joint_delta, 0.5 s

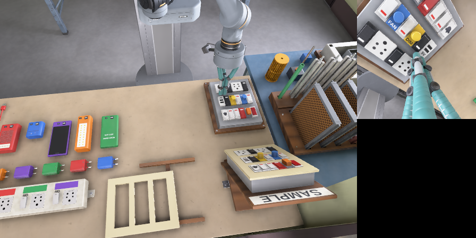R joints 9 -46 32 99 -24 46 -56, 579 208 67, 22 0 -98, 98 0 22, 2. Torso joints 638. Base. Camera 1080 -36 773, -49 7 -87, 13 99 1

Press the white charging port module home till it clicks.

R490562574401513519426498 B500500500
